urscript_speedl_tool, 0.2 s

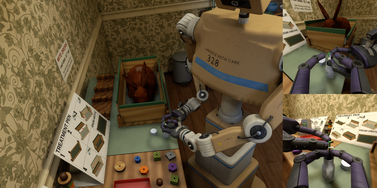R 16 897 863, -78 0 -63, -63 0 78, 1, tips 0 -10 130, 0 7 131. L 29 868 853, -50 26 83, 86 1 52, 24, tips 0 20 146, 0 -20 146. Base. Camera 984, -7 61 79, 99 12 0

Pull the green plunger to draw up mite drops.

speedl(in_tool([0.000, 0.002, 0.000, 0.00, 0.00, 0.00]), a=5) # right
rq_move(255) # right
set_thumb([0.000, 0.000, 0.000]) # right
set_index([0.000, 0.000, 0.000]) # right
speedl(in_tool([-0.001, -0.001, 0.021, 0.00, 0.00, 0.00]), a=5) # left
rq_move(206) # left
set_thumb([0.000, 0.000, 0.000]) # left
set_index([0.000, 0.000, 0.000]) # left
set_base([0.000, 0.000, 0.00])
